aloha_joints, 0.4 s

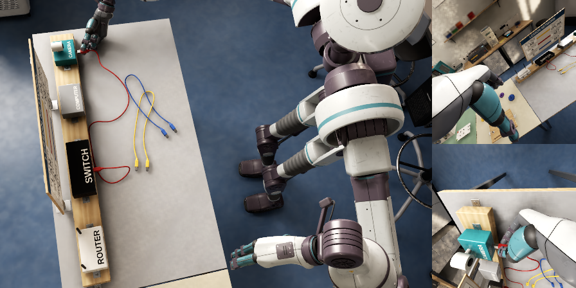R joints 58 47 -46 57 112 -60 102, 834 -388 51, 49 87 -6, -6 -3 -100, 0, tips 22 44 153, 24 72 155, 9 56 78. L joints 0 69 68 129 88 -108 21, 372 535 527, 0 0 -100, -100 0 0, 119, tips 21 14 152, 30 -130 154, 6 -130 154. Torso joints 524. Base. Camera 662 674 1711, -16 -35 -92, -98 13 12
[0.008, 1.202, 1.184, 2.256, 1.542, -1.880, 0.359, 1.00, 0.021, 0.014, 0.152, 0.030, -0.130, 0.154, 0.006, -0.130, 0.154, 1.014, 0.820, -0.811, 0.998, 1.963, -1.044, 1.776, 0.00, 0.022, 0.044, 0.153, 0.024, 0.072, 0.155, 0.009, 0.056, 0.078, 0.524, 0.000, 0.000, 0.000]

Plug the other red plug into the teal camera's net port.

[0.008, 1.201, 1.183, 2.256, 1.542, -1.880, 0.359, 1.00, 0.021, 0.014, 0.152, 0.030, -0.130, 0.154, 0.006, -0.130, 0.154, 1.032, 0.800, -0.812, 0.965, 1.956, -1.053, 1.770, 0.00, 0.024, 0.051, 0.151, 0.025, 0.064, 0.153, 0.009, 0.056, 0.078, 0.524, 0.000, 0.000, 0.000]
